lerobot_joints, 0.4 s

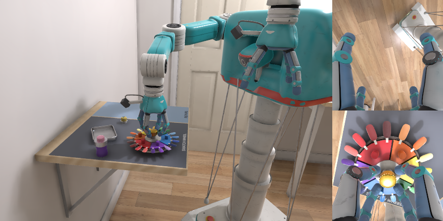R joints 86 10 -84 53 -90 77 19, 522 5 56, 0 0 -100, -77 -64 0, 35, tips 0 -25 123, 25 0 123, 0 24 123, -24 0 123. L joints 79 71 -51 132 -72 99 -10, 323 238 264, -1 -1 -100, 0 -100 1, 126, tips 0 73 123, 73 0 123, 0 -73 123, -73 0 123. Torso joints 445. Base. Camera 750 584 383, -39 -84 -38, -91 41 3
{"right_j1.pos": 85.8, "right_j2.pos": 10.2, "right_j3.pos": -84.2, "right_j4.pos": 52.5, "right_j5.pos": -89.6, "right_j6.pos": 77.2, "right_j7.pos": 18.7, "right_grip.pos": 28, "right_thumb_x.pos": 0.0, "right_thumb_y.pos": -24.7, "right_thumb_z.pos": 123.1, "right_index_x.pos": 25.0, "right_index_y.pos": 0.0, "right_index_z.pos": 122.9, "right_middle_x.pos": 0.0, "right_middle_y.pos": 24.0, "right_middle_z.pos": 122.8, "right_ring_x.pos": -24.4, "right_ring_y.pos": 0.0, "right_ring_z.pos": 123.5, "left_j1.pos": 78.7, "left_j2.pos": 71.3, "left_j3.pos": -50.8, "left_j4.pos": 131.9, "left_j5.pos": -71.9, "left_j6.pos": 99.1, "left_j7.pos": -9.9, "left_grip.pos": 100, "left_thumb_x.pos": 0.0, "left_thumb_y.pos": 72.7, "left_thumb_z.pos": 123.1, "left_index_x.pos": 72.8, "left_index_y.pos": 0.0, "left_index_z.pos": 123.1, "left_middle_x.pos": 0.0, "left_middle_y.pos": -72.8, "left_middle_z.pos": 123.1, "left_ring_x.pos": -72.8, "left_ring_y.pos": 0.0, "left_ring_z.pos": 123.1, "t1.pos": 444.7, "forward.pos": 0.0, "left.pos": 0.0, "turn_left.pos": 0.0}

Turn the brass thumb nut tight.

{"right_j1.pos": 85.8, "right_j2.pos": 10.4, "right_j3.pos": -84.4, "right_j4.pos": 52.9, "right_j5.pos": -89.7, "right_j6.pos": 76.9, "right_j7.pos": -35.4, "right_grip.pos": 29, "right_thumb_x.pos": 0.0, "right_thumb_y.pos": -24.7, "right_thumb_z.pos": 123.1, "right_index_x.pos": 25.6, "right_index_y.pos": 0.0, "right_index_z.pos": 123.2, "right_middle_x.pos": 0.0, "right_middle_y.pos": 24.3, "right_middle_z.pos": 122.9, "right_ring_x.pos": -24.2, "right_ring_y.pos": 0.0, "right_ring_z.pos": 123.5, "left_j1.pos": 78.7, "left_j2.pos": 71.3, "left_j3.pos": -50.8, "left_j4.pos": 131.9, "left_j5.pos": -71.9, "left_j6.pos": 99.1, "left_j7.pos": -9.9, "left_grip.pos": 100, "left_thumb_x.pos": 0.0, "left_thumb_y.pos": 72.7, "left_thumb_z.pos": 123.1, "left_index_x.pos": 72.8, "left_index_y.pos": 0.0, "left_index_z.pos": 123.1, "left_middle_x.pos": 0.0, "left_middle_y.pos": -72.8, "left_middle_z.pos": 123.1, "left_ring_x.pos": -72.8, "left_ring_y.pos": 0.0, "left_ring_z.pos": 123.1, "t1.pos": 444.7, "forward.pos": -0.1, "left.pos": 0.0, "turn_left.pos": 0.0}
